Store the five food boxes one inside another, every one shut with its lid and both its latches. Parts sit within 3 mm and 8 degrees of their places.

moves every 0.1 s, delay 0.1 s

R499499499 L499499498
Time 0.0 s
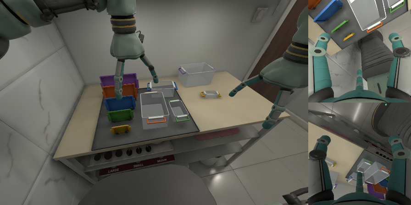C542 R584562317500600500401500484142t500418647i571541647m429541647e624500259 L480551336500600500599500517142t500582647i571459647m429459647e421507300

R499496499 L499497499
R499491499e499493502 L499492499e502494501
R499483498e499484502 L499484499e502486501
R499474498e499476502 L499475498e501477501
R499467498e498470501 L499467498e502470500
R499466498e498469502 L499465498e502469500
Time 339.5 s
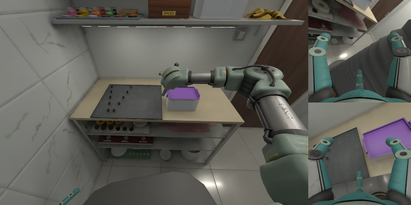C542 R521595403502562579562561450134t500425647i565538647m435537647e583548329 L439632260569532564544410498142t500582647i571459647m429459647e414602154

done
